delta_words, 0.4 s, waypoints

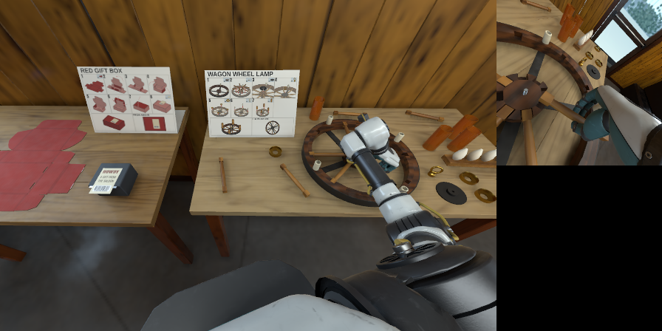R 474 608 468, -1 100 0, 100 1 -1, 13, tips 14 33 124, 23 62 125, 6 62 125, -10 43 56, -22 42 51. Base. Camera 1503, 0 78 62, 100 0 0

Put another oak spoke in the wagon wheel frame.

R right 6 down 32 near 2 tipaway 0 close 13t500510497i499495498m500496498r500501500l500500500 B500500500
